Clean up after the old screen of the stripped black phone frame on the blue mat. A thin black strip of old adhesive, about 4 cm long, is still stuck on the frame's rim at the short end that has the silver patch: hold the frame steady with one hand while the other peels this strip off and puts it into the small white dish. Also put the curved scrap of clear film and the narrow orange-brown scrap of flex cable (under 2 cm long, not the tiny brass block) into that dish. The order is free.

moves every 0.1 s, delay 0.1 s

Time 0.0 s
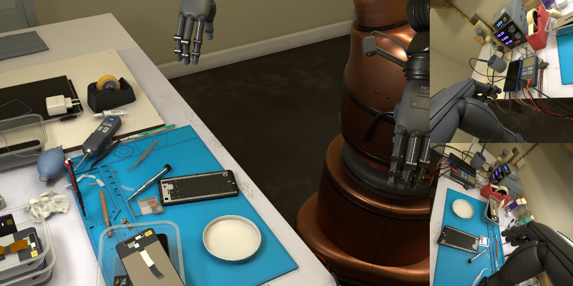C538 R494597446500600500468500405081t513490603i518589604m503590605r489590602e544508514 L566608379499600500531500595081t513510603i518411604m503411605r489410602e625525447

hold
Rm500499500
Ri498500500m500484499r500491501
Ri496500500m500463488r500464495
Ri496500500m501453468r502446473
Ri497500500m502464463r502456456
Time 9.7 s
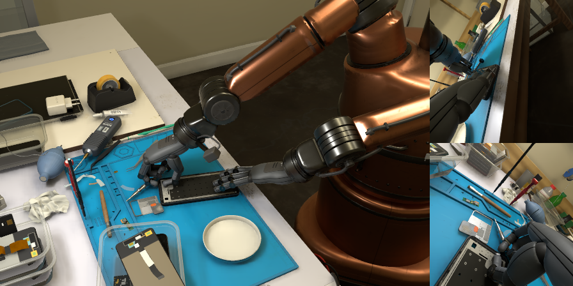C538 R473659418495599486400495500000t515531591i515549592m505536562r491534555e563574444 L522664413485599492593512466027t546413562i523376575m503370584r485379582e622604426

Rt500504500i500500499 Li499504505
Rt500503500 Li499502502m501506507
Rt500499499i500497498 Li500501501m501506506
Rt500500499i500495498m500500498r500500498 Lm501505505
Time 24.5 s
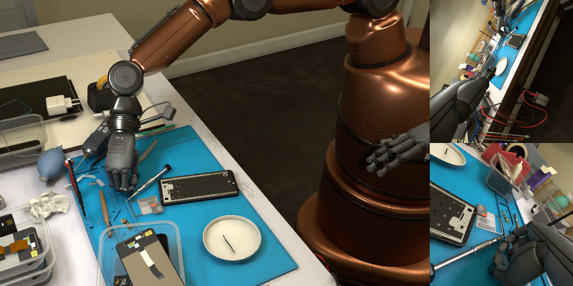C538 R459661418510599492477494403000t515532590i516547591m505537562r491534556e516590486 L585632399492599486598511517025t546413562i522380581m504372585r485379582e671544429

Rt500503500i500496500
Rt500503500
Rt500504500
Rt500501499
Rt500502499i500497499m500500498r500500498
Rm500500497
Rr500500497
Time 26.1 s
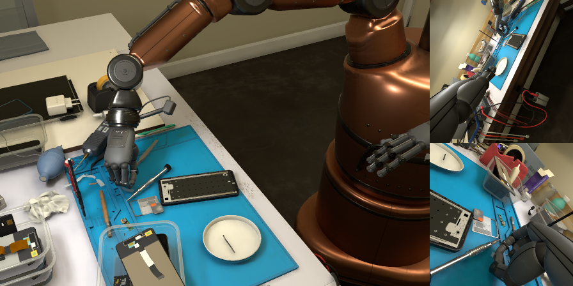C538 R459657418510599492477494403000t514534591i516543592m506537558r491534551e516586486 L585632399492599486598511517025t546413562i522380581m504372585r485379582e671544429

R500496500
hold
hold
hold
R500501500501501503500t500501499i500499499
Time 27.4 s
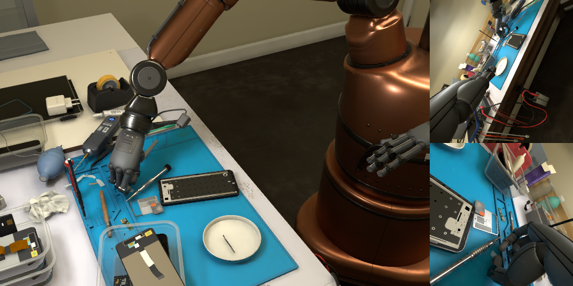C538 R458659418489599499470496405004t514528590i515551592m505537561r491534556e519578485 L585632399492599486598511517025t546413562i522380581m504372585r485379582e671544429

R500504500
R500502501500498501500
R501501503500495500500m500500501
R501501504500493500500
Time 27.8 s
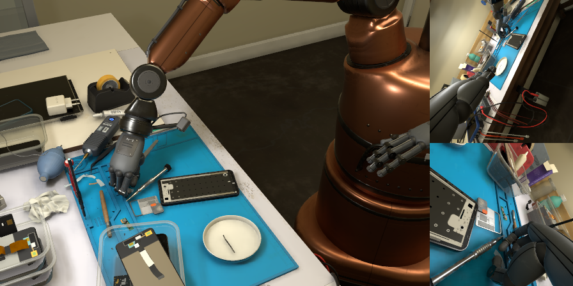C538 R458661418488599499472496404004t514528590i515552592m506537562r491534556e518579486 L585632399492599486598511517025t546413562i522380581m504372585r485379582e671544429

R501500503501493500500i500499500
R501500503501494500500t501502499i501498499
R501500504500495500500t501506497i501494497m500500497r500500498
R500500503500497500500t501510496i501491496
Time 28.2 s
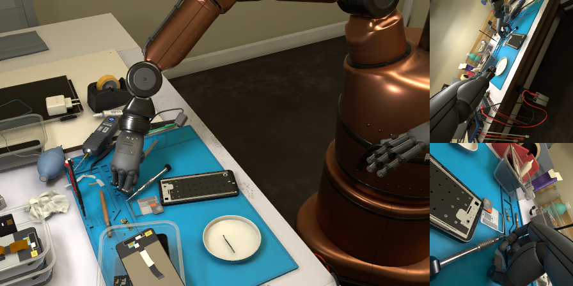C538 R458661419489599499481497402002t515529590i515551591m505537562r491534556e517580488 L585632399492599487598511517025t546413562i522380581m504372585r485379582e671544429

Ri501493497r500500497
Rt499495503i499504503m500500502r500500501
Ri499505503m500500502
hold
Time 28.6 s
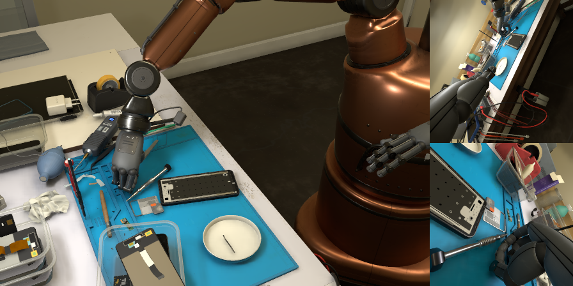C538 R458661420489599498483497402000t515533589i516547590m506537561r491534554e517580488 L585632399492599487598511517025t546413562i522380581m504372585r485379582e671544429

Rt500497501m500500501
hold
R500500500500499498500i500502501
R500501500499498495500
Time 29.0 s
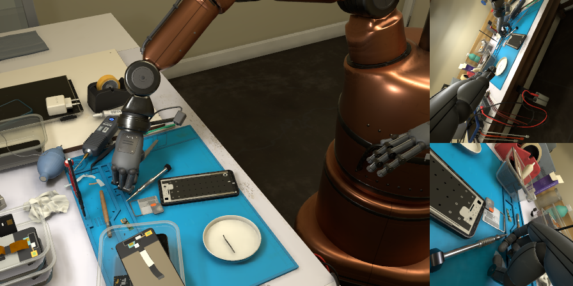C538 R458661419489599498483497401002t514529590i515550591m506537562r491534555e517581487 L585632399492599486598511517025t546413562i522380581m504372585r485379582e671544429

R499501500499498494500
R499501500500498493500
R499501500500498493500
R499501500500498493500
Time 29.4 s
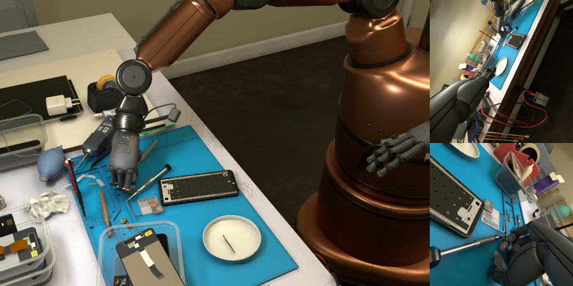C538 R458661419499600497486497401002t514529590i515550592m506537562r491534555e516587486 L585632399492599486598511517025t546413562i522380581m504372585r485379582e671544429

R499502501499498493500i499501500
R499502501499498494500
R499502501500499496500
R500501500
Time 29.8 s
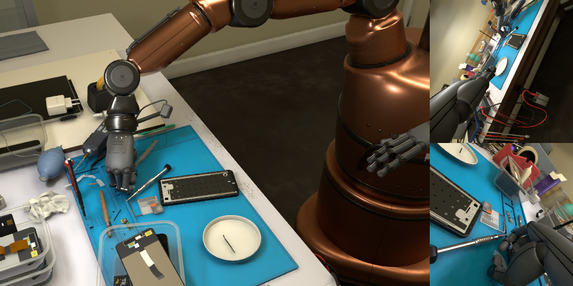C538 R458661419508600496489497401002t515529590i515551591m506537562r491534555e516596484 L585632399492599486598511517025t546413562i522380581m504372585r485379582e671544429

R500501500i499500501
Rt500502501i500497501
Rt500504501i501496501
Ri501495500
Rt500504500i501494500
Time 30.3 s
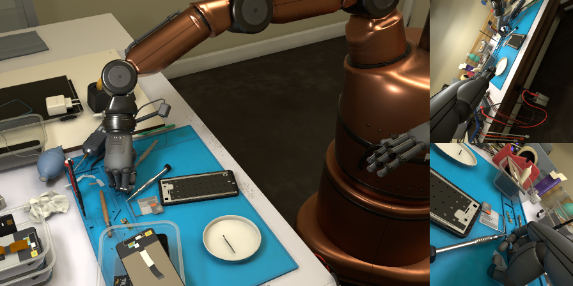C538 R458661419509600497489498401000t515531591i515549592m506537562r491534555e516596484 L585632399492599486598511517025t546413562i522380581m504372585r485379582e671544429

Rt500499500i500498500
Rt500501498i500497498m500500499r500500499
Rt500502498m500500497r500500498
Rt500503498i500496498
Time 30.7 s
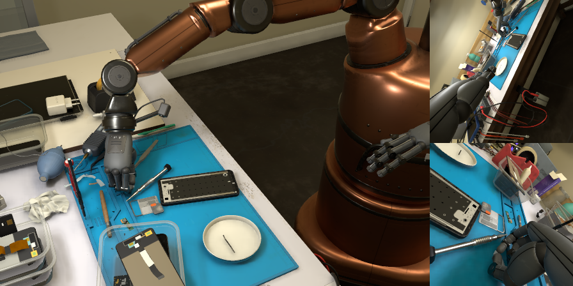C538 R458661419509600496489498401000t515531590i515547592m506537562r491534555e516596484 L585632399492599486598511517025t546413562i522380581m504372585r485379582e671544429

Rt500503499m500500497r500500498
Rm500500497r500500498
hold
hold
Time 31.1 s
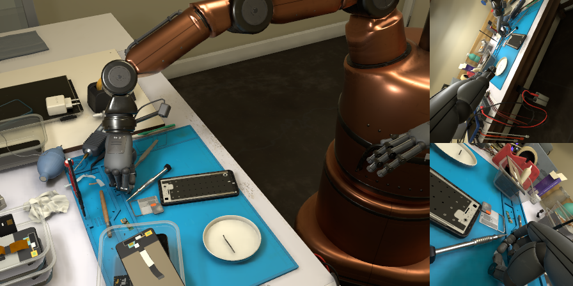C538 R458661419509600496489498401000t515531590i515547592m506537557r491534552e516596484 L585632399492599486598511517025t546413562i522380581m504372585r485379582e671544429

R500501501r500501498
R500499501
R500498501
R500496500
R500494500
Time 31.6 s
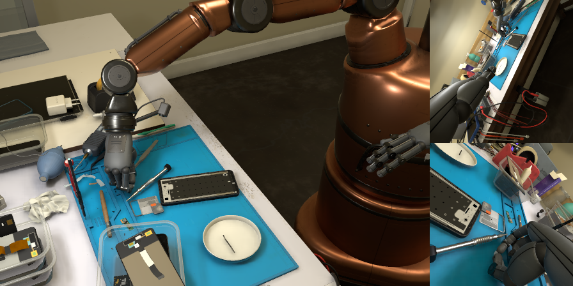C538 R458660420509600497489498401000t515531591i515547592m506537557r491535550e516595484 L585632399492599486598511517025t546413562i522380581m504372585r485379582e671544429

R500493500
R500490500
R500489500
R500491500
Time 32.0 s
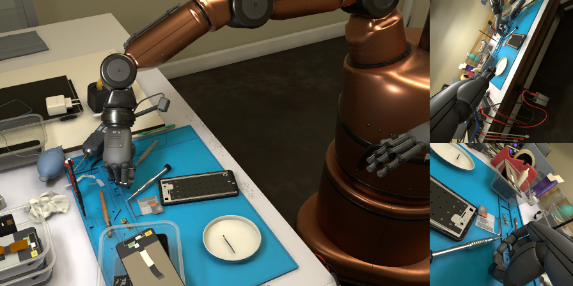C538 R458657419509600497489498401000t515531591i515547592m506537557r491535550e516593484 L585632399492599486598511517025t546413562i522380581m504372585r485379582e671544429

R500494500
hold
hold
R501499500
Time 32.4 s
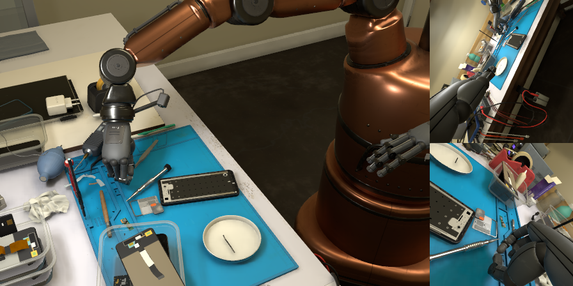C538 R458655419509600497489498401000t515531591i515547592m506537557r491535550e516592484 L585632399492599486598511517025t546413562i522380581m504372585r485379582e671544429

hold
hold
R502499499
R504498498
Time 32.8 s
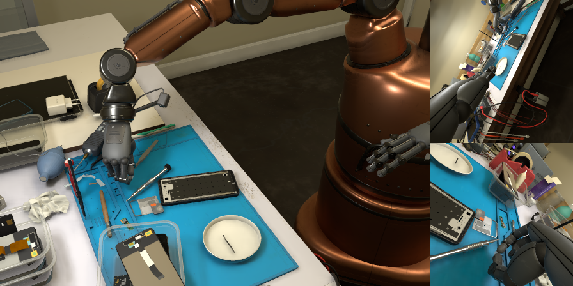C538 R458655419509600497489498401000t515531591i515547592m506537557r491535550e516591485 L585632399492599486598511517025t546413562i522380581m504372585r485379582e671544429

R508495495
R512493492
R517493488
R521494485500501500500
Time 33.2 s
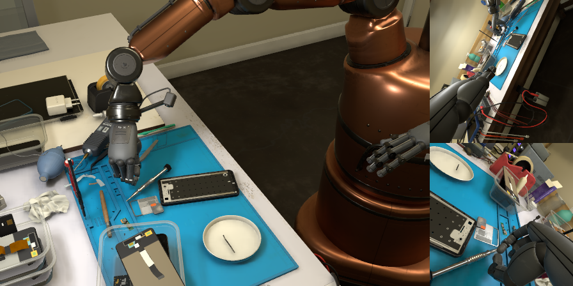C538 R463653416509600497489498401000t515531591i515547592m506537557r491535550e517584485 L585632399492599486598511517025t546413562i522380581m504372585r485379582e671544429

R526496483499503500500
R530498481499504500500
R532499480500504500500
R531499480500503500500
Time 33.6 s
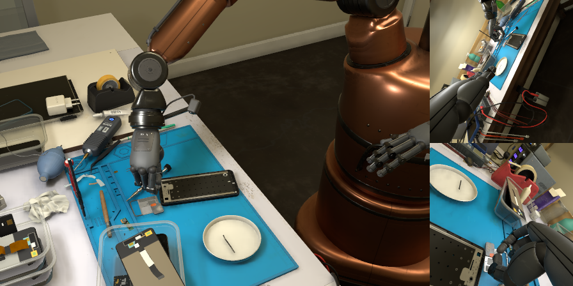C538 R475652407509600495483497401000t515531591i515547592m506537557r491535550e521574483 L585632399492599486598511517025t546413562i522380581m504372585r485379582e671544429

R532499479499503500500
R531499479499504500500
R532499479499504500500
R532499480500504500500
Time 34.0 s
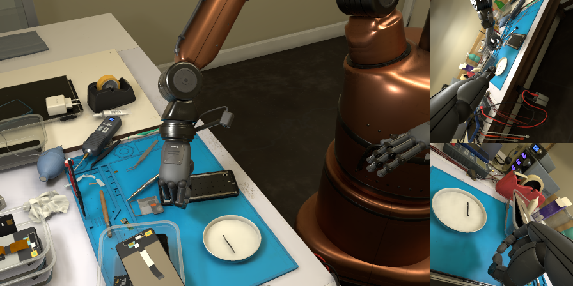C538 R489652398508599494478496403000t515531591i515547592m506537557r491535550e526568479 L585632399492599486598511517025t546413562i522380581m504372585r485379582e671544429

R531499480500503500500
R530500480499503500500
R527502483499503500500
R523504486500503500500
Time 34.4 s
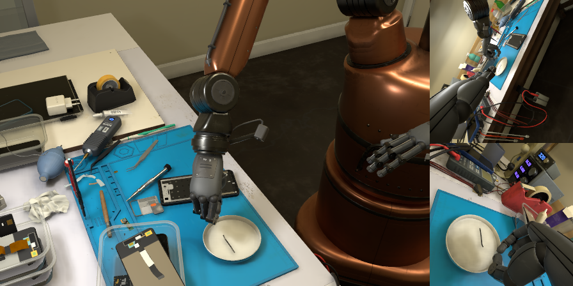C538 R502652389508599492473495404000t515531591i515547592m506537557r491535550e532564472 L585632399492599486598511517025t546413562i522380581m504372585r485379582e671544429

R517507489
R512509492
R507507495
R504504497
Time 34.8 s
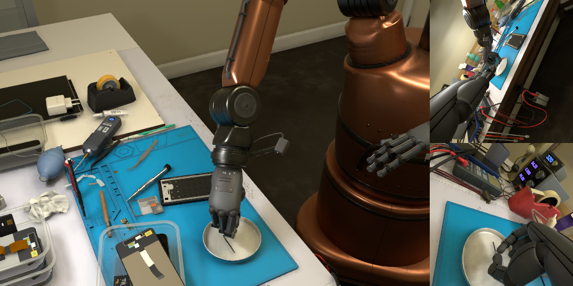C538 R508655385508599493472495404000t515531591i515547592m506537557r491535550e534565468 L585632399492599486598511517025t546413562i522380581m504372585r485379582e671544429

R502502499
hold
hold
hold
R500501500
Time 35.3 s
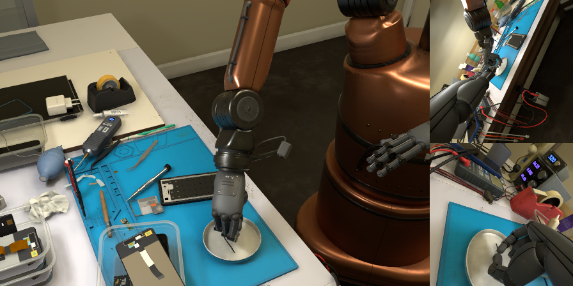C538 R508656385508599493472495404000t515531591i515547592m506537557r491535550e534566468 L585632399492599486598511517025t546413562i522380581m504372585r485379582e671544429

R500502500
R500505500
R500507501
R500505501
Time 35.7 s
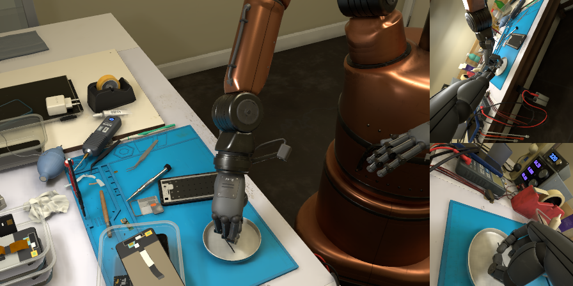C538 R508658385508599493472495404000t515531591i515547592m506537557r491535550e534567468 L585632399492599486598511517025t546413562i522380581m504372585r485379582e671544429

R500503500t500502499i500497498
Rt500501500i500499500
Rt500499500i500501500
Rt500496500i500503500
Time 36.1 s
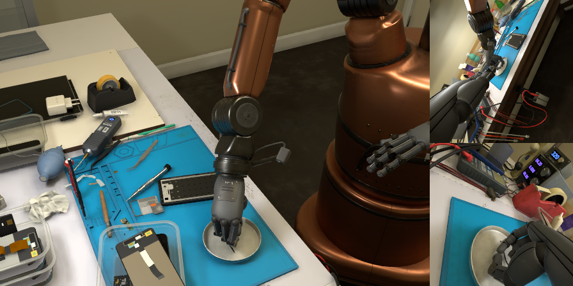C538 R508659385508599493472495404000t515531591i515547592m506537557r491535550e533568468 L585632399492599486598511517025t546413562i522380581m504372585r485379582e671544429

Rt500494500i499506499
Rt500496500i499506500m500500501r500500501
Rm500500503r500499503
Ri500501500m500500504r500499504
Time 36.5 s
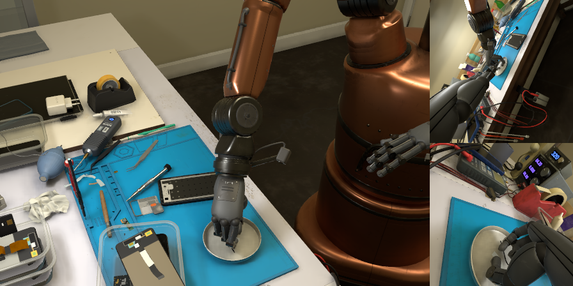C538 R508659385508599493472495404006t515526591i515553592m506537558r491535551e533568468 L585632399492599486598511517025t546413562i522380581m504372585r485379582e671544429

Rm500500504r500499504
hold
hold
hold
R499494501
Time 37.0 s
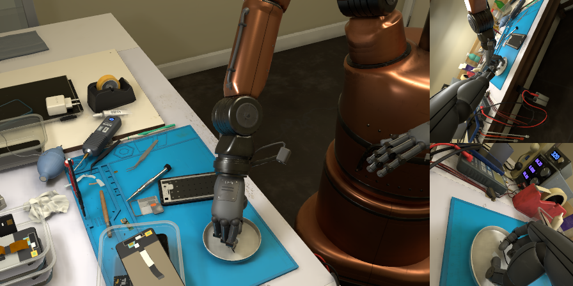C538 R508659385508599493472495404006t515526591i515553592m506537562r491534555e533568468 L585632399492599486598511517025t546413562i522380581m504372585r485379582e671544429

R496487503t500504500i500496500
R489479507500501501500t501505497i501494497
R480477512501503502500t500503500i500497500
R469484518502506502500t500506497i501494497m500500499
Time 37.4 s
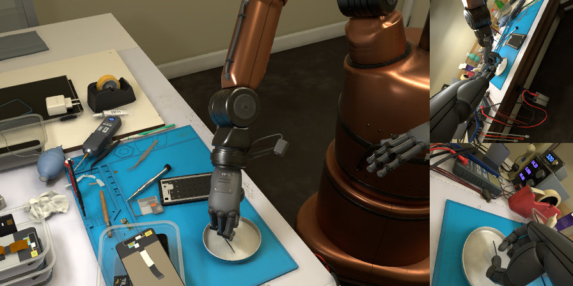C538 R504653387507599493471495405001t515530589i515549590m506537562r491534555e534563470 L585632399492599487598511517025t546413562i522380581m504372585r485379582e671544429

R460494522502508503500t500500501i500501501m500500501
R456500524503508504500t500504498i501494498m500500499r500500499
R456500525503508504500t500497502i500503502m500500501r500500501
R457500525502509504500e496503503
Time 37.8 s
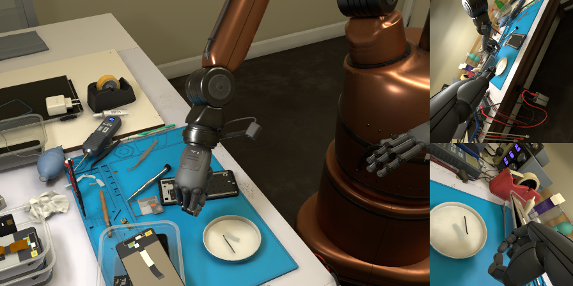C538 R487650397501600496460497408000t515533589i516546590m506537562r491534555e532563474 L585632399492599486598511517025t546413562i522380581m504372585r485379582e671544429

R458500525502509503500i499504502r500500501
R458500524503508503500
R456500525503508504500
R456500525503509504500
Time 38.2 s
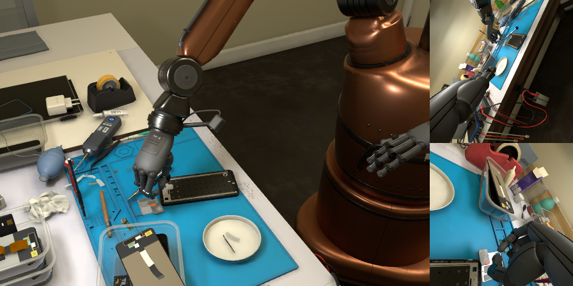C538 R468650408496600500449498414001t515530591i515549592m506537562r491534556e529566475 L585632399492599486598511517025t546413562i522380581m504372585r485379582e671544429

R458500525503509504500
R458501524503509504500
R460504523502508504500
R467509519501505503500
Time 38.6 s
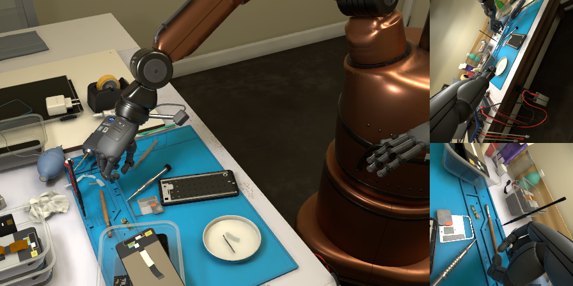C538 R449651419491599505438499422001t515530591i515549592m506537562r491534556e525574475 L585632399492599486598511517025t546413562i522380581m504372585r485379582e671544429

R474512515501503501500
R482512510
R489510507
R495506504
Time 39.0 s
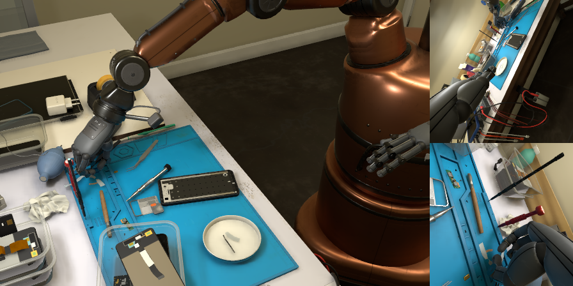C538 R439656425490599507435499424001t515530591i515549592m506537562r491534556e521584477 L585632399492599486598511517025t546413562i522380581m504372585r485379582e671544429

hold
hold
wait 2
R500501497500499501500
R499503494
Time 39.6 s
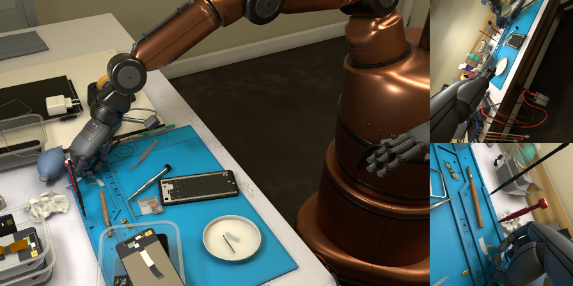C538 R438657426490599507435498424001t515530591i515549592m506537562r491534556e521585477 L585632399492599486598511517025t546413562i522380581m504372585r485379582e671544429

R498504493500499501500
R497505493
R498505496
R499505498501499501500
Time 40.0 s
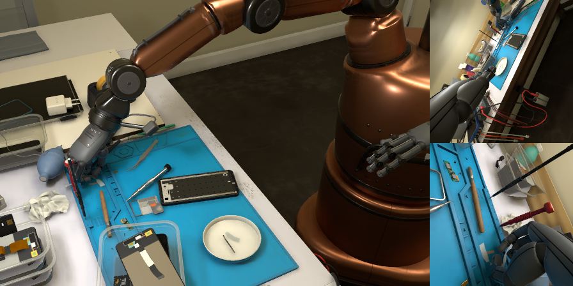C538 R437659423488599507436498423001t515530591i515549592m506537562r491534556e521592476 L585632399492599486598511517025t546413562i522380581m504372585r485379582e671544429

R500504500
R500504500500500500500
R500502499499501500500
R501501499500502500500
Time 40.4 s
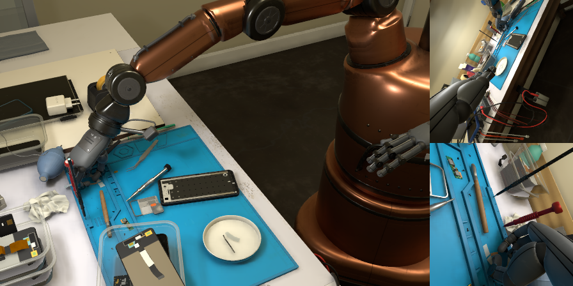C538 R437660422488599507436498423001t515529590i515549592m506537562r491534556e521593475 L585632399492599486598511517025t546413562i522380581m504372585r485379582e671544429

R501501499500504500500
R501501498499505500500t500501500
R502501498499506500500
R501501498499508500500
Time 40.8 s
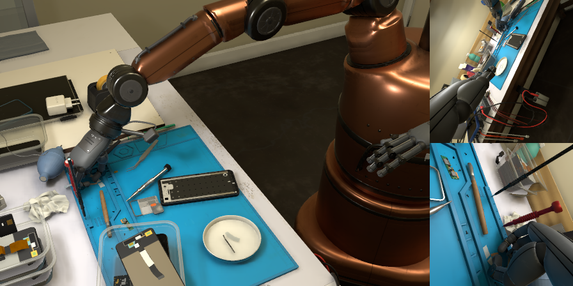C538 R437660422488599507432497427001t514530590i515549592m506537562r491534556e522592473 L585632399492599486598511517025t546413562i522380581m504372585r485379582e671544429

R501501498498508500500 L500499500
R500501498497507500500
R500501498496507499500
R500501497496507498500
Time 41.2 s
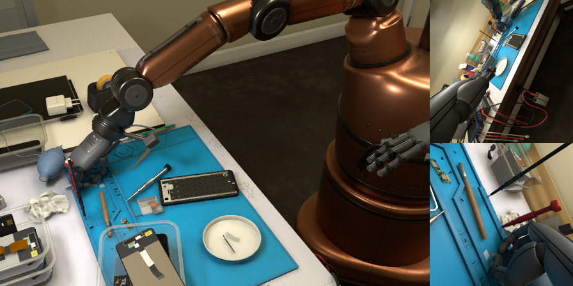C538 R437661421489599505424495436000t514530590i515549592m506537562r491534556e523591472 L585632399492599486598511517025t546413562i522380581m504372585r485379582e671544429

R499501497496506498500
R499501497496505499500
R499501498497504499500t502500500
hold
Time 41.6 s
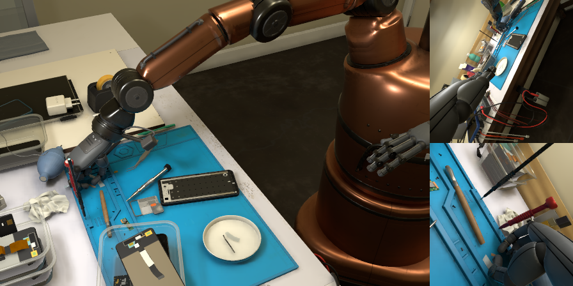C538 R437660420491600500418493443001t513529591i515549592m506537562r491534556e524592471 L585632399492599486598511517025t546413562i522380581m504372585r485379582e671544429

hold
R501502499499500500500
hold
R501502500498498498500
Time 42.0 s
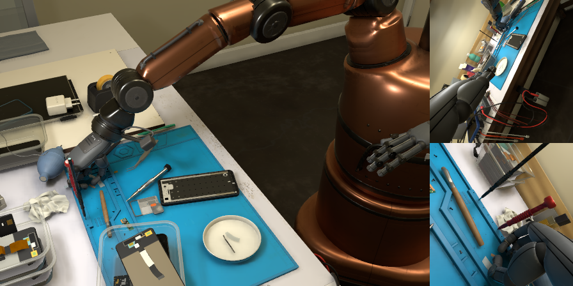C538 R437660420492600499418493444001t514530590i515549592m506537562r491534556e523591471 L585632399492599486598511517025t546413562i522380581m504372585r485379582e671544429

R501502500497497496500t503501501
R501502501497496495500t503500501
R502502501497496495500
R502502500496496496500
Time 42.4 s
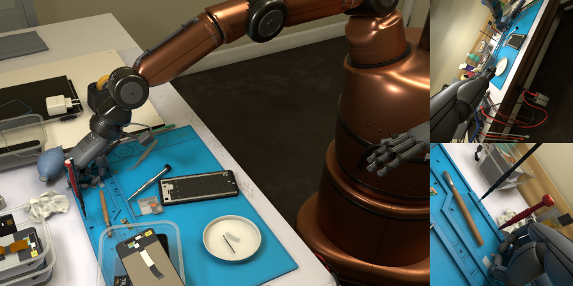C538 R437660420498600495420495440000t515531591i515550592m506537562r491534556e521594475 L585632399492599486598511517025t546413562i522380581m504372585r485379582e671544429

R501502500497496496500t501499500
R501502501i500499499
R501502501499499499500t499499499
hold
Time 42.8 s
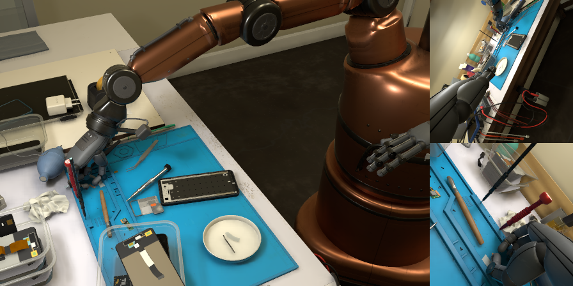C538 R438660420502600491423496437001t517530591i515550592m506537562r491534556e520596477 L585632399492599486598511517025t546413562i522380581m504372585r485379582e671544429

Rt498504500i500495500
hold
hold
Rt499504500i500496500
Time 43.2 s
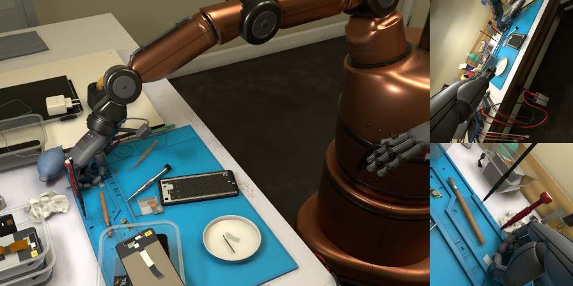C538 R438661420503600491423496437000t515532591i516546592m506537562r491534556e520596477 L585632399492599486598511517025t546413562i522380581m504372585r485379582e671544429

Rt499505500
Rt499503499i500499500
Rt500503498i501497498m500500499r500500499
Rt501504497i501496497m500500497r500500497
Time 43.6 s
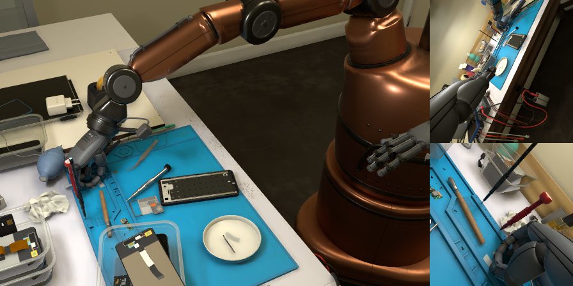C538 R438661420503600491423496437000t515534591i516544592m506537562r491534556e520596477 L585632399492599486598511517025t546413562i522380581m504372585r485379582e671544429

Ri501496498
Rt500503498m500500497
Rm500500497r500500498
Rr500500498
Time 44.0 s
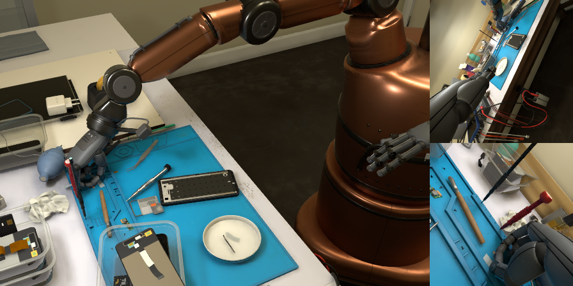C538 R438661420503600491423496437000t515534590i516543591m506537558r491534552e520596477 L585632399492599486598511517025t546413562i522380581m504372585r485379582e671544429

Rm500500498r500500498
Rm500500498r500501498
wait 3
R500500500
R500499500
R500497500
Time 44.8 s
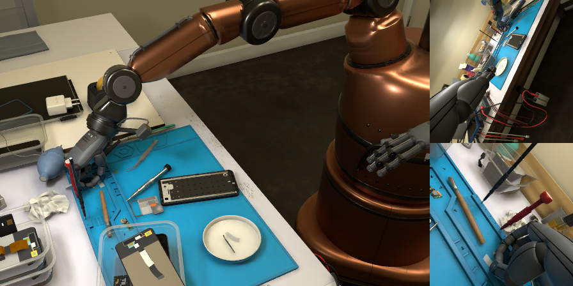C538 R438661420503600491423496437000t515534590i516543591m506537556r491535550e520596477 L585632399492599486598511517025t546413562i522380581m504372585r485379582e671544429

R500496500
R500496500
R500496500
hold
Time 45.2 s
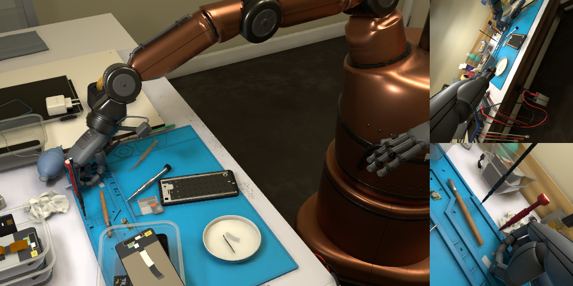C538 R438659420503600491423496437000t515534590i517543591m506537556r491535550e520595477 L585632399492599486598511517025t546413562i522380581m504372585r485379582e671544429

hold
hold
R497500501502501500500
R496501502503502500500t500500499i500501499m500500503r500500502
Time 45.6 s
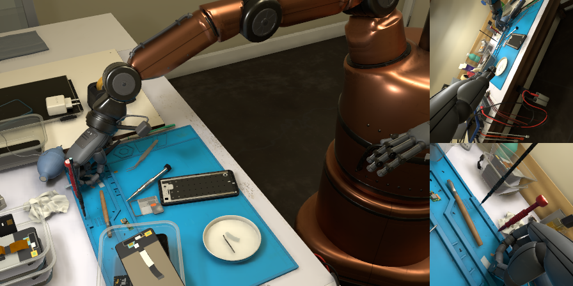C538 R438659420503600492422497437000t515534590i517543591m506537556r491535550e520596477 L585632399492599486598511517025t546413562i522380581m504372585r485379582e671544429

Rt500498500i499504500m499500505r500499505
Rt500497500i499505500m499500506
Rr500499504
Rm500500502
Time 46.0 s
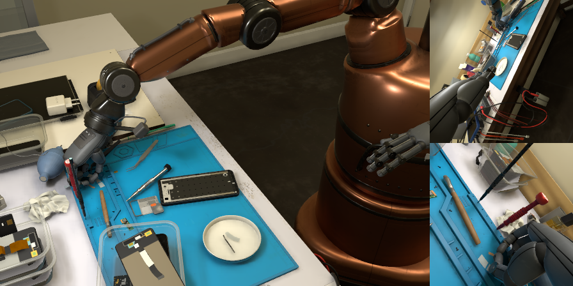C538 R437659421502600493422498438000t515532590i516547591m505537562r491534555e520598476 L585632399492599486598511517025t546413562i522380581m504372585r485379582e671544429

Rr500500501
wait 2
R501500499501502500500
R502500499502504502500
R502501499502506503500
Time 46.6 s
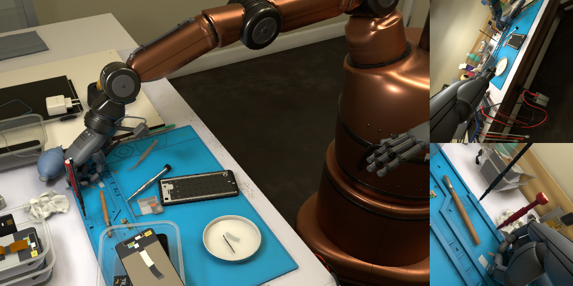C538 R437660420502600494420498440000t515531590i516548591m505537562r491534556e521596475 L585632399492599486598511517025t546413562i522380581m504372585r485379582e671544429

R502500499502506503500
R502501500502506502500
R501501500502505502500
R501502500
